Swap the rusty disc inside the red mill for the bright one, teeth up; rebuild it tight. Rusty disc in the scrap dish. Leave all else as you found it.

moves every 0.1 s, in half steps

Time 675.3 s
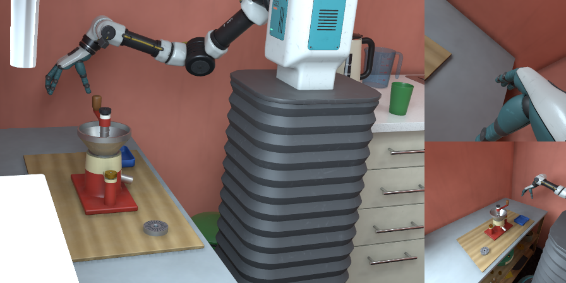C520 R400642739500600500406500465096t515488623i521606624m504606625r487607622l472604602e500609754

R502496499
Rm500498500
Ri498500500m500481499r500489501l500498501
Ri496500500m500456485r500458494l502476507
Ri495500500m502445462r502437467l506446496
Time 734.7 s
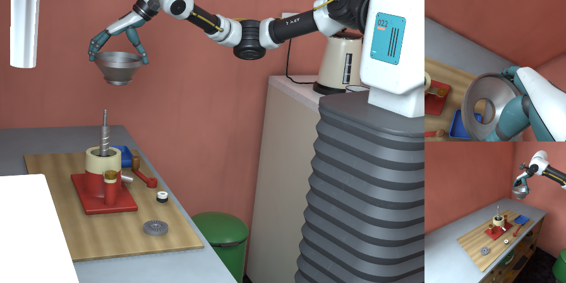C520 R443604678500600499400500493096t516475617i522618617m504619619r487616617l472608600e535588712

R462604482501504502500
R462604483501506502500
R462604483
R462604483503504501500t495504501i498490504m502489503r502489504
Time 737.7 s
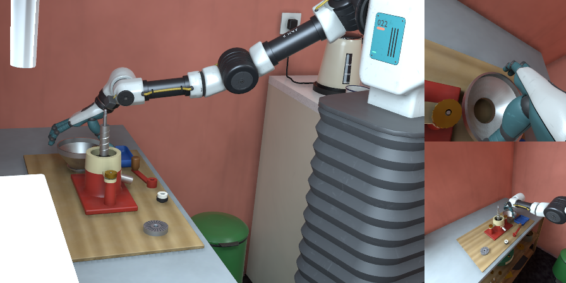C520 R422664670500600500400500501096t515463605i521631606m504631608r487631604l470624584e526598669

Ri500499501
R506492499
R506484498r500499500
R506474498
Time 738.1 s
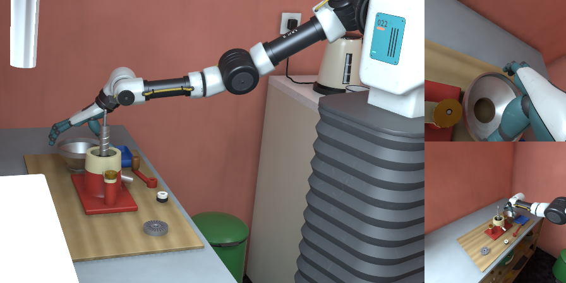C520 R423663670500600500400500501096t516463606i521630607m504631608r487631605l469625584e526599669

R504460500
R504460500
R504466500
R506480498
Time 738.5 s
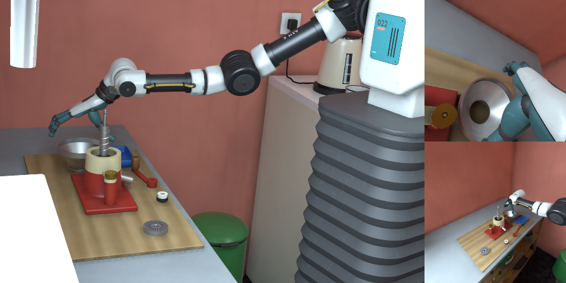C520 R423657670499600500400499501096t516463606i521630607m504631608r487631604l469625584e528601672

hold
hold
R502494499
hold
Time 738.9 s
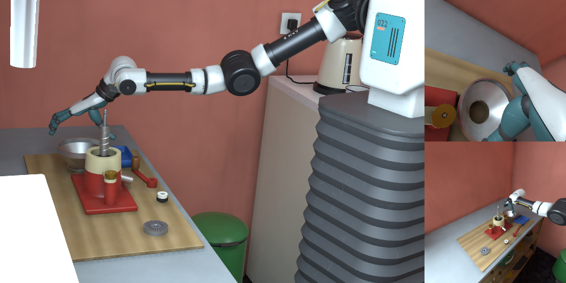C520 R423656670500600500400500501096t516463606i521630607m504631608r487631604l469625584e528601672

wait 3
Rt500501500i500499501m500498501
Rt500505505i498494506m499484506r500491505l500499501
Rt500513511i496486512m500441502r500456510l501483514
Rt500519514i495480514m501422478r501420488l506441519
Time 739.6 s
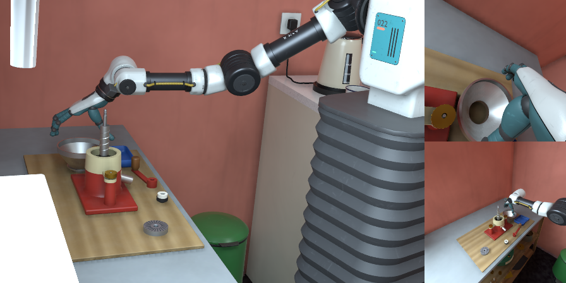C520 R423656670500600500400500501096t515468611i519624613m504608615r487616611l470621588e528601672

Rt500519512i497481511m502436462r502424465l509419491
Ri498488506r503456457l507436462
Rl504471461
Rm501498494r501498490l500497480
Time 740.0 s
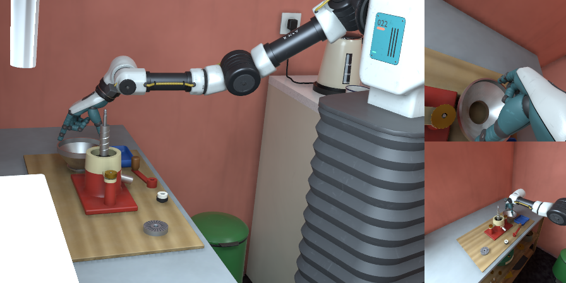C520 R423656670500600500400500501074t515487623i515606623m506545578r490541573l478539567e528601672

Rr500499494l501500494
R508490494t500517502i500489502m500499498r500500495l501500496
R514480483496500500500
R524466466489500500500t500515501i500487501
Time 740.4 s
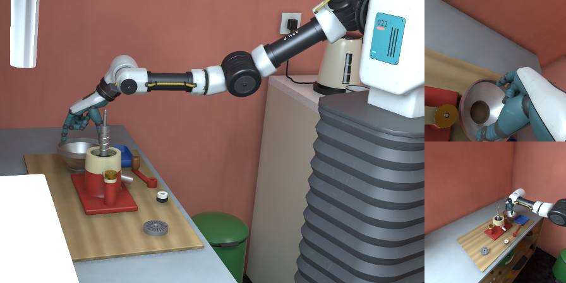C520 R424655668500600499400500501055t516500625i515597626m506544575r490540566l479539560e529602673

R535448444485500500500t500510500i500489500
R544436429480500500500t500511500i500489500
R547428421478498501500t500512500i500489500
R549428420476498499500t500510500i500489500
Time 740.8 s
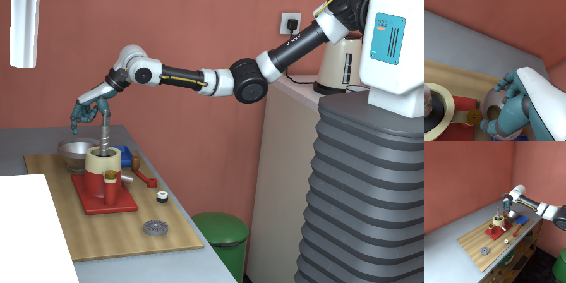C520 R431644655499599487400499501035t515513625i515583626m506543574r490540566l479539560e534608678

R548428419476498499500t500509500i500489500
R547432423476498499500t500502499i500496499m500500499
R544438429478498499500t500501500i500496500m501500500
R535450444484500498500t500502499i500494499m500500499
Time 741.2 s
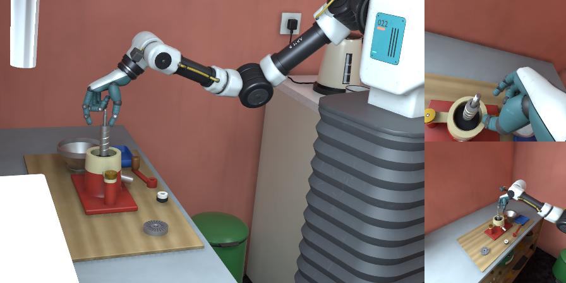C520 R440631640499596471400499500024t515520624i515574625m506543574r490540566l479539560e538611679

R524466459488500498500t500509498i501488498m500500498r500500498l500501498
R514480477t500503500i500497500m499500500r500501500l500501500
Rt500508499i500494499m500500499r500500499l500500499
Rt499497501i499506501m500500502r500500501l500500501
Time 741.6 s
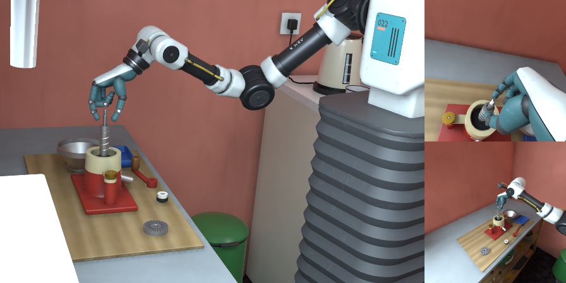C520 R443626634500594466400500500015t515525624i516567625m506543573r490541565l479540559e538611677

hold
hold
hold
Rt500499500
hold
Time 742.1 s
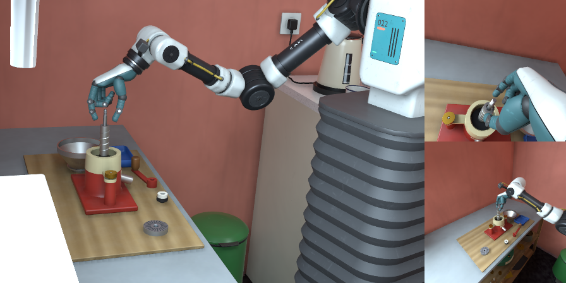C520 R443626634500594466400500500020t515522624i515572625m506543575r490540566l479539559e538611677

R502506499498500501500
R501516497
R501526497
R503528497
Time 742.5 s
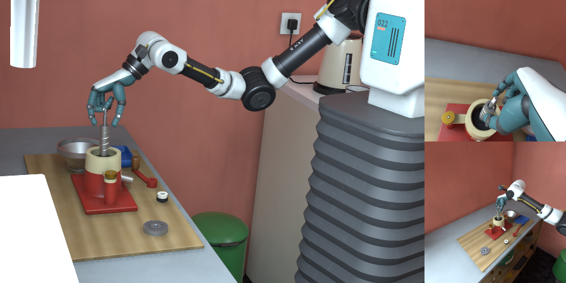C520 R443630634500594466400500500020t515522624i515572625m506543575r490540566l479539559e539612677

R504526498
R504520498
hold
hold
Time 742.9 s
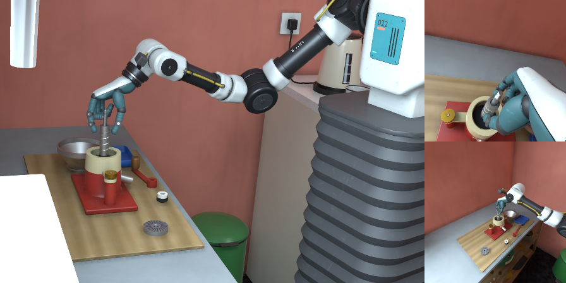C520 R443634633500594466400500500020t515522624i515572625m506543575r490540566l479539559e540613676

hold
Rt500512500i500489500
hold
Rt500512500i501488500
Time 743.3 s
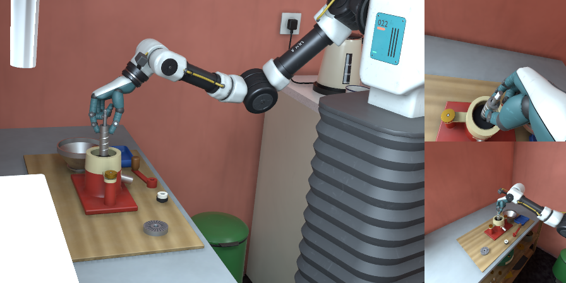C520 R443634633500594466400500500008t514530625i515564626m506543574r490540566l479539559e540613676

Rt501502499i501498499m500500499
Rt501507497i501493497m500500497r500500498l500500498
Rt502513495i502488495r500500497
R502496499t502514495i502487495m500500497l501500497
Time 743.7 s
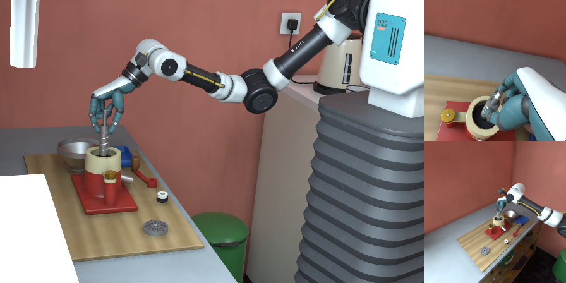C520 R443635633500594466400500500007t515531624i516562625m506543572r490540564l478540558e540613676

Rt502515496i502487496m500500497r500500497
Rm500500497r500500497l501501498
Rm500500497l501501498
Ri502487496m500500497r500500497l500500498
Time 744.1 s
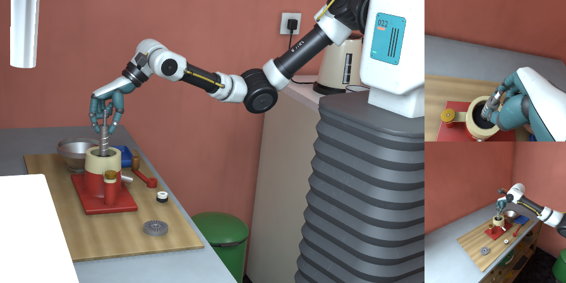C520 R443634633500594466400500500007t515531624i516562625m506544568r490540561l479540555e540613676

Rm500500497l500500498
hold
Rm500500497r500501498l500501498
R502494499
hold
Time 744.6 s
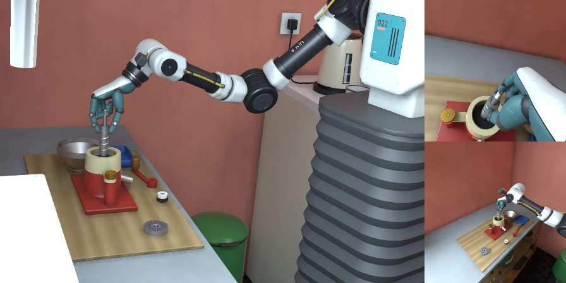C520 R443634633500594466400500500007t515531624i516562625m506544564r490541558l479541552e540613676

Rm500501498r499501498l500501499
hold
hold
R502478499t502515495r500502499
R502458499
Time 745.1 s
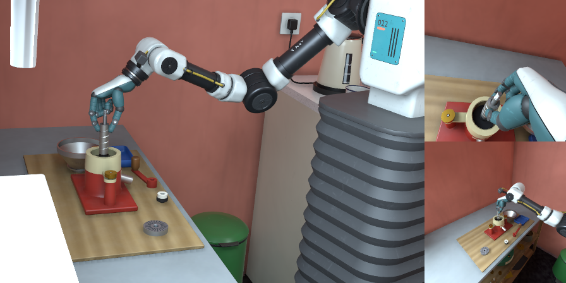C520 R443632633500594466400500500007t515531624i516562625m506545563r490543556l478542551e540613676

R502428499
R502408499
R502396499
R503396501
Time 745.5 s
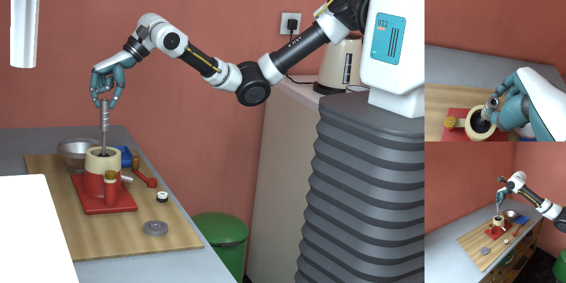C520 R443616634500594466400500500007t515531624i516562625m506545562r490543556l478542551e535609677

R503402501
R503412501
R498436510
R491466524500502500500
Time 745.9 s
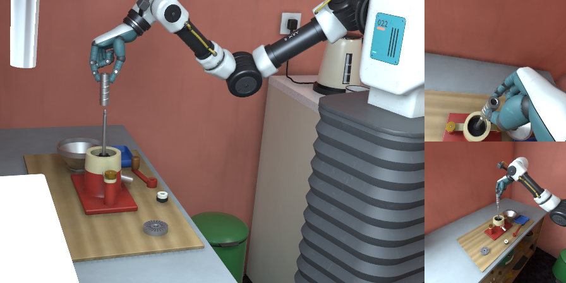C520 R442601635500594466400500500007t515532624i516563625m506545562r490543556l478542551e529602675

R479502548500508500500
R470530567500512500500
R465552576500512500500
R465564576498512501500
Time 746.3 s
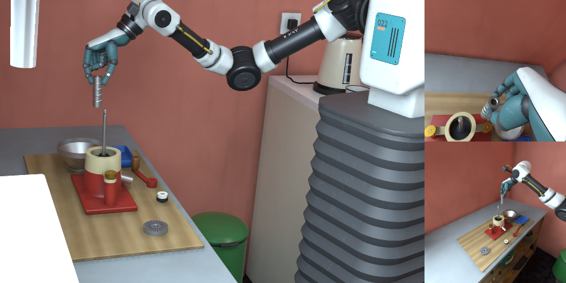C520 R435608648498594466400500507007t515532624i516563625m506545562r490543556l478542551e529600684

R465572571498514501500
R468576568501514502500
R470580563501514502500
R472584562501514502500
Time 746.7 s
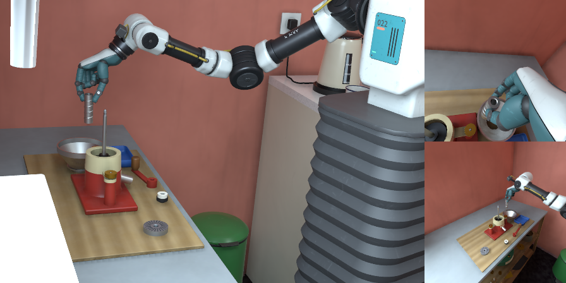C520 R428625661494594465401500516007t515532624i516563625m506545562r490543556l478542551e532601690

R475588554500514500500
R479594548500512500500
R485598537501510502500
R490598526
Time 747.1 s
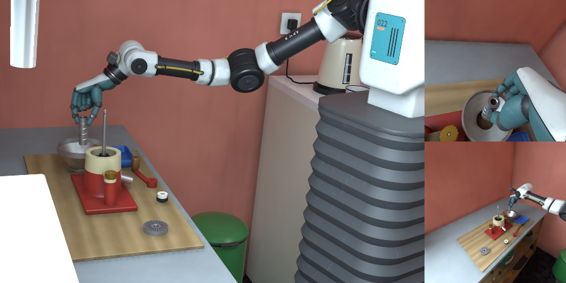C520 R423645671492594466403500524007t515532624i516563625m506545562r490543556l478542551e532602688

R495592513501504502500
R499578507
R503556501
R503532501
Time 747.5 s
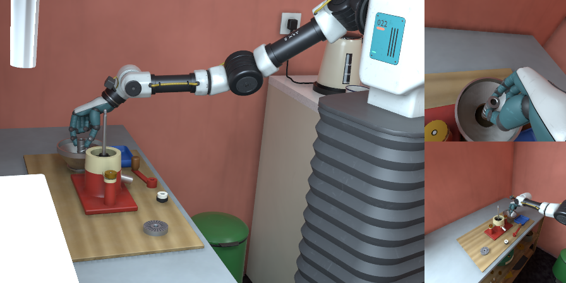C520 R422660672491594466403500525007t515532624i516563625m506545562r490543556l478542551e531603681

R504514498
R504504498t503514496
hold
hold
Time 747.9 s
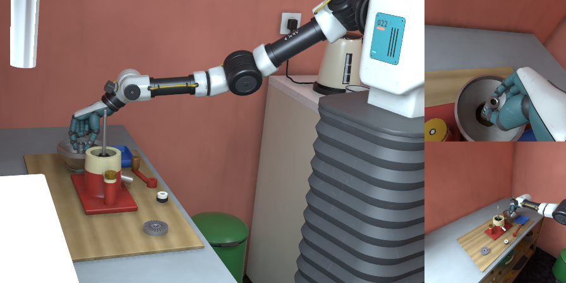C520 R422662672491594466403500525007t516531624i516562625m506545562r490543556l478542551e530602679

R504494500
hold
hold
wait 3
R506494499
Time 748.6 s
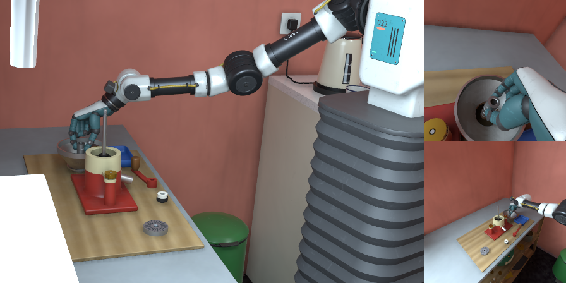C520 R422662672491594466403500525007t516531624i516562625m506545562r490543556l478542551e530602679

hold
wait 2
Rt501507498i501493498
Rt501500500i500499500
Rt500498500i500502500
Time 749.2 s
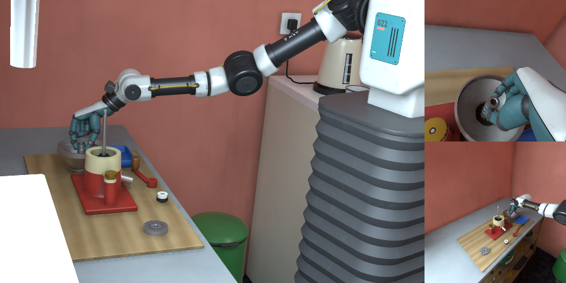C520 R422662673491594466403500525008t516531624i516563625m506545562r490543556l478542551e530603680

Rt500496500i500504500
Rt500492500i500508500m500499503r500499502l500499501
Rt499492500m500499507r500496503l501498505
Rt499495500m500498507r500499505l500499503
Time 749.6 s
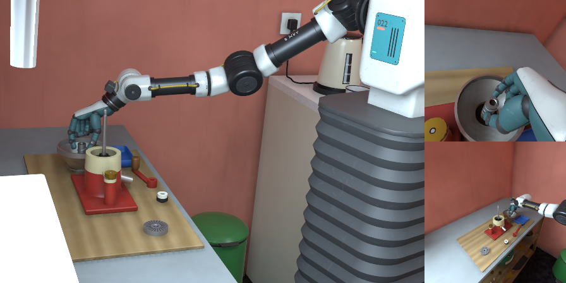C520 R422662673491594466403500525019t516523624i516570625m506544566r490542557l478541553e530602680

Ri499501500m500500506r500499503l501498504
R504490498m500500505r500501505l501498503
R504478498
R507460495504504498500t500497500i500503500r500501503l500500502
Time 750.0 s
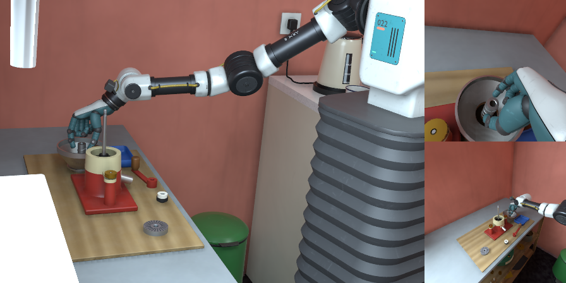C520 R422661672491594466403500525021t515521624i515572625m507543573r490541563l479538557e530603680

R511442491507508497500m500501501r500500502
R518440477514512496500l500500501
R525452463519516494500m500500501l500500501
R532470447522520491500r500499501
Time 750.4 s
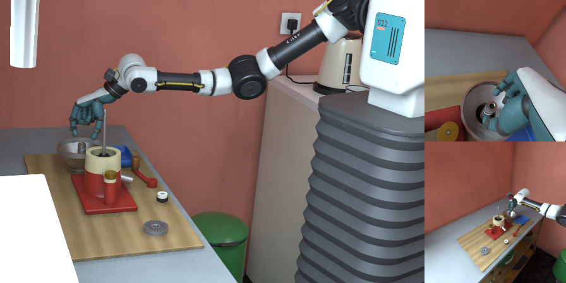C520 R425651669491596475405500532025t515519624i515574625m507544574r490541565l478539559e534606681

R536480441526522489500
R539488438526522489500
R539490438523522488500
R533494449519518489500
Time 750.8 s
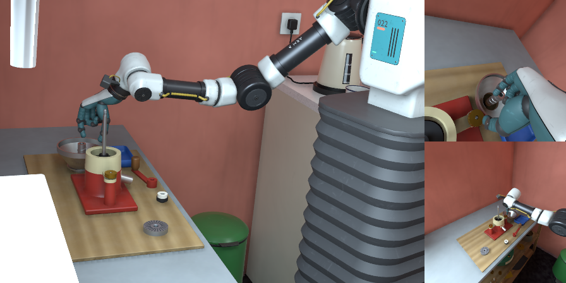C520 R432649658496600493412500547025t515519624i515574625m507543574r490540566l478539559e535609667

R524496464514514492500
R515498480508508494500
hold
hold
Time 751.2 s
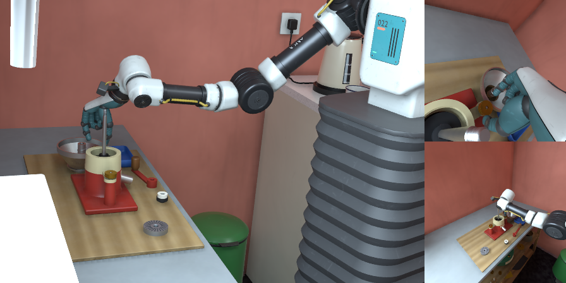C520 R435649653500600500415500553025t515519624i515574625m507543574r490540566l478539559e535609660

hold
R504496498
R504498498
R504510498
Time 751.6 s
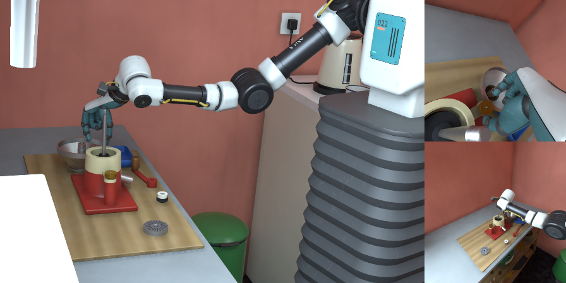C520 R435649653500600500415500552025t515519624i515574625m507543574r490540566l478539559e535609660

R504522498
R504528500
R504524500501500502500
R503512501
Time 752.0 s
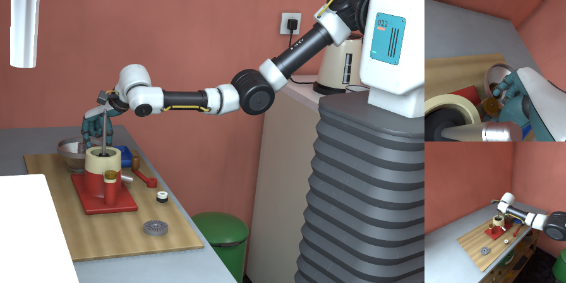C520 R435655653500600500415500552025t515519624i515574625m507543574r490540566l478539559e536610659

hold
R502496499
Rt500506500i500494500
Rt500512500i500488500
Ri500488500
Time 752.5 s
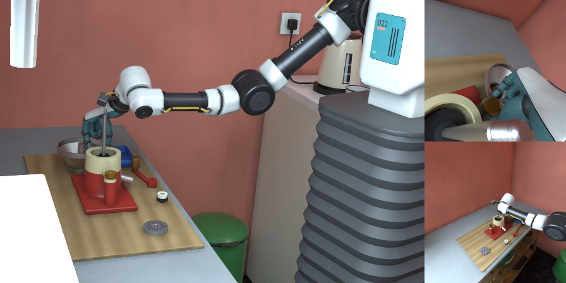C520 R435655653499600500415500552018t515524624i515569626m507543574r490540566l478539559e536610659

Rt500510500i500494500
Rt500505499i501494498
Rt501517494i503481493m500500497r500500498l501501498
Rt503528488i506470487r500500497
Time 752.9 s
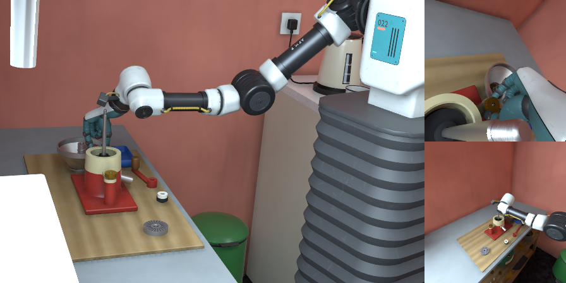C520 R435655653499600500415500552012t515528624i515565625m507543573r490540565l479539558e536610659

Rt503532487i506468486m500500497l501501497
Rt503532487i506468486m500500497r500500497
Rm500500497r500500497l500500498
Rm500500497l500500498
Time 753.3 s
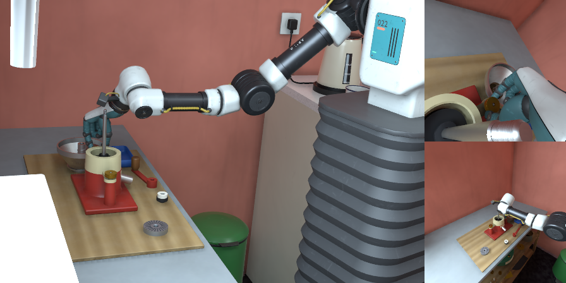C520 R435655653499600500415500552011t515528624i516564625m507544569r490540561l479540555e536610659

Rm500500497r500500497l500500498
R502494499500496500500
R502494499500476500500t504532487m500500497r500501497l500501498
R503494501500454500500
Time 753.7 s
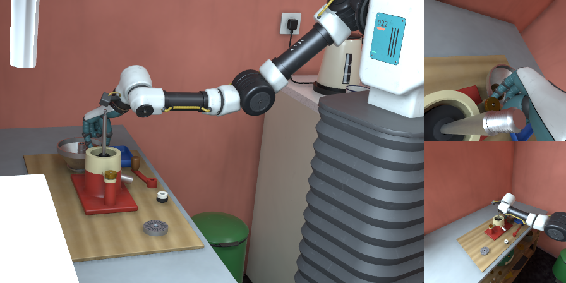C520 R435655653500600500410500543011t514528624i516564625m507544566r490541558l479540553e536610661

R504494500500442500500m500500497l500501498
R503494501500438500500t505532487m500501498r499501498
R502494499500424500500
R504494500500410500500
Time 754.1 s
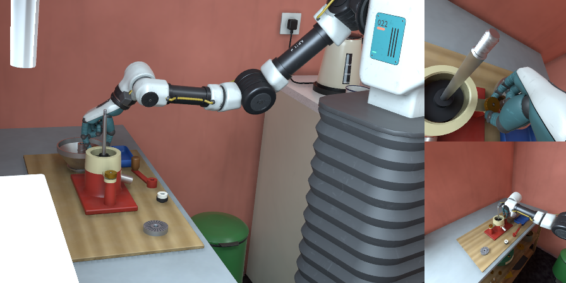C520 R435655653500600500400500497011t515528624i516564625m507544563r490542556l478541551e538612670

R504494500500406500500m500501499r500502499l500501499
R503496501500410500500
R503494501500414500500t503527490i504472489r500501500
R504494500498438501500t501512497i501488497r500499500
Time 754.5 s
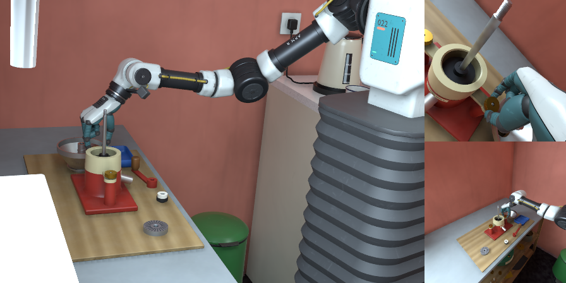C520 R435655653500600501420500441012t515528624i518564626m507545563r490543556l478542551e534607679

Rt500499500i499501500m500499501l500499501
R504494498t501497500i499503500r500499500
R503496501500500500500t501496500i500505500
Rt500486500i499514500m500499504r500499502l500500501
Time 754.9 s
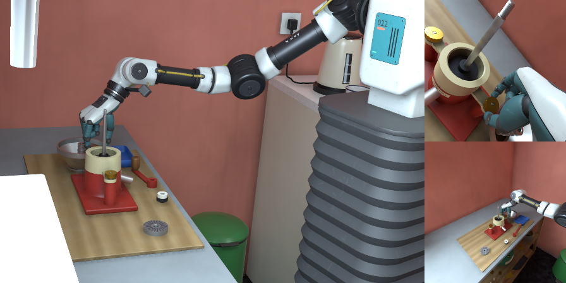C520 R435655653499600500424499435017t515524624i517569626m507544564r490542556l478541551e532605680

R504496498t500487500m500500506r500499506l501498505
Rt500491500m500500506l501499504
R504496498i499502499m499500506
Rm499500505r500500502l501499503
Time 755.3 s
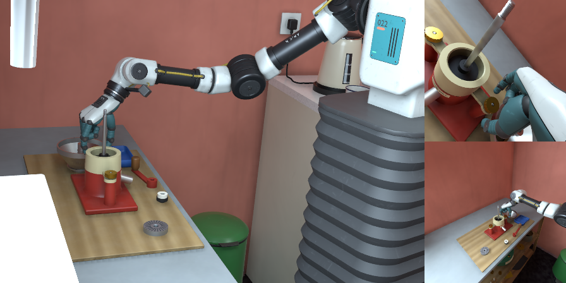C520 R435655653500600500424499436034t515513624i515580625m506544571r490541562l478540556e532605680

R504496500t500501500r500500502
R519494505t500501500m500500502r500500502l501499503
R541492509500504500500r500500502l500500502
R555492511r500500502
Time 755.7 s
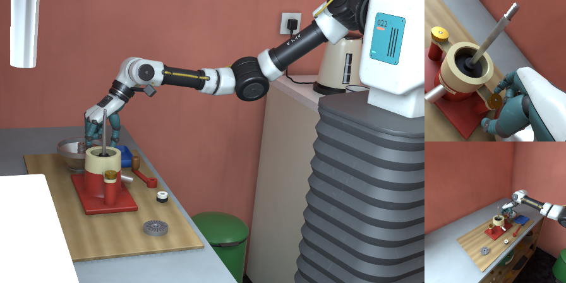C520 R440654654499600500423499437034t515514624i515581625m506544574r490541564l479539559e535607684

R556494513500506500500
R542496528r500500501
R527498547502506499500i500492500
R492496551502506499500i499491500
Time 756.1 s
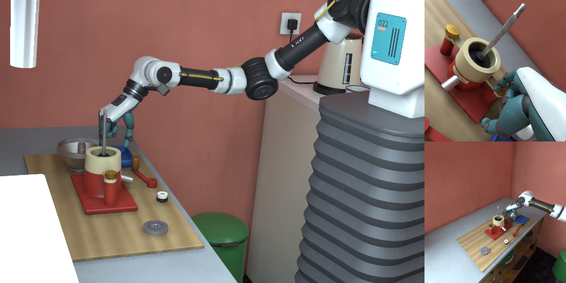C520 R447654660500600500421500439033t515514624i517580625m506544574r490541566l479539559e542609695

R457496542502508499500i498493500
R448496501498506501500i499499500
R465498463500506500500i500502500
R487496455
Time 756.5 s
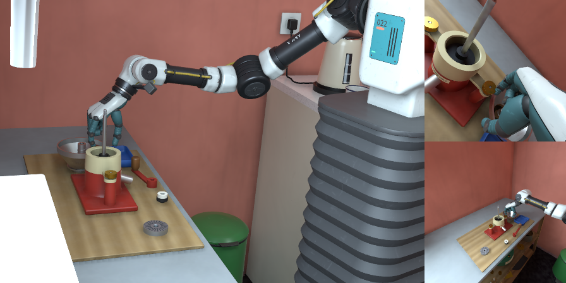C520 R438654660500600500418500442031t515514624i514577625m506544574r490541566l479539559e537607689

R505494465i500504500
R514494477500502500500i501501500
R517496484
R516498487i502496501
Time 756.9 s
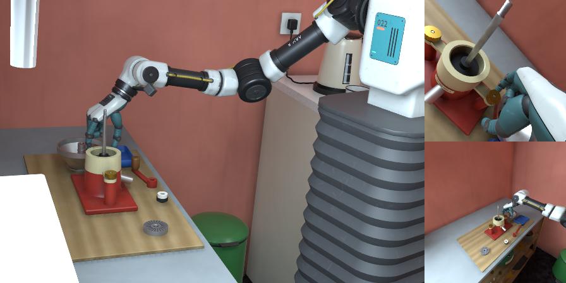C520 R439654655500600500417500444035t515514624i514584625m506544574r490541566l479539559e537608685

R516498487500500500500
R527498493500502500500i502493500
R543498503500504500500
R543496525500504500500i501494500
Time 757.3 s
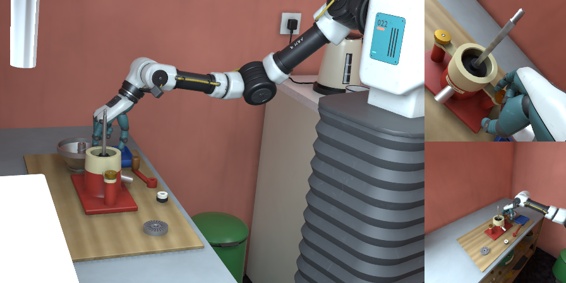C520 R445654654500600500417500445034t515514624i516583626m506544574r490541566l479539559e541611688

R531496548500506500500i500492500
R498496551i499493500
R463496540500506500500
R451496502500506500500i499502500
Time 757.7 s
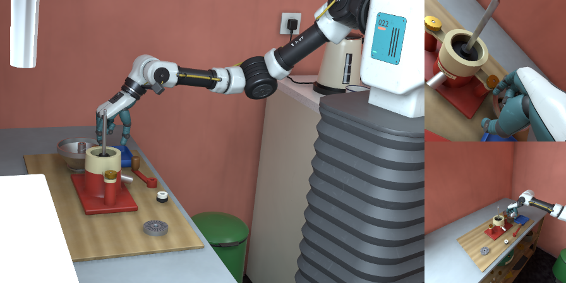C520 R442654663500600500415499448031t515514624i516576626m506544574r490541566l479539559e542609695

R463496466i499504500
R485496454503504501500
R502494464i500504500
R514496477500502500500i501501500
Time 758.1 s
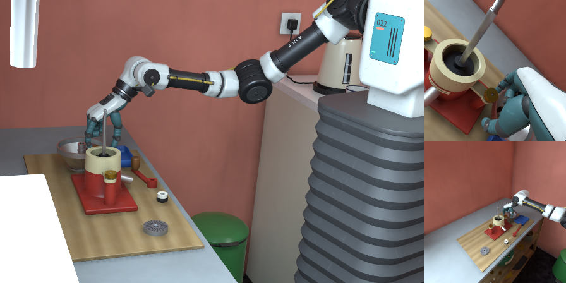C520 R439654656499600501413500450034t515514624i514583625m506544574r490541566l479539559e538609685

R515496485i502499500
R513496486i502497500
R515496485500502500500i502495500
R528498490i502494500
